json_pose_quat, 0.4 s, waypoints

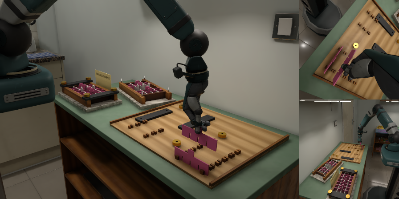R 438 -399 935, -1 -67 -74, 18 73 -66, 0, tips 36 58 117, 20 45 120, 5 40 110. Base. Camera -95 -826 1254, 58 74 -33, 78 -62 -1
{"arm": {"position": [0.438, -0.399, 0.935], "rotation": [0.028, 0.085, 0.930, -0.356], "gripper": 0.000, "thumb": [0.036, 0.058, 0.117], "index": [0.020, 0.045, 0.120], "middle": [0.005, 0.040, 0.110]}, "base": [0.000, 0.000, 0.000]}

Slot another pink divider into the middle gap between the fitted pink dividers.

{"arm": {"position": [0.471, -0.313, 0.964], "rotation": [-0.020, 0.205, 0.923, -0.327], "thumb": [0.030, 0.062, 0.115], "index": [0.020, 0.041, 0.118]}}
